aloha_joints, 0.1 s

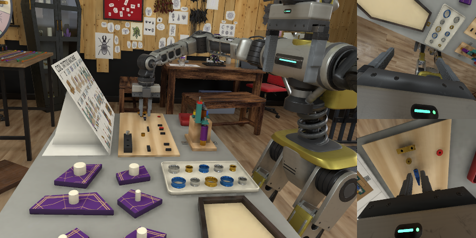R joints 102 69 -118 92 -86 73 -59, 436 -413 36, 0 0 -100, -98 18 0, 21. L joints 131 60 -95 114 123 -110 59, 328 251 319, 0 0 -100, 0 -100 0, 110. Torso joints 400. Base. Camera 728 706 383, -35 -89 -30, -94 35 7
[2.294, 1.054, -1.652, 1.991, 2.139, -1.913, 1.023, 1.00, 1.773, 1.206, -2.062, 1.603, -1.506, 1.269, -1.023, 0.19, 0.400, 0.000, 0.000, 0.000]

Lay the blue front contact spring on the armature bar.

[2.294, 1.054, -1.652, 1.991, 2.139, -1.913, 1.023, 1.00, 1.751, 1.201, -2.065, 1.596, -1.512, 1.244, -1.022, 0.19, 0.400, 0.000, 0.000, 0.000]
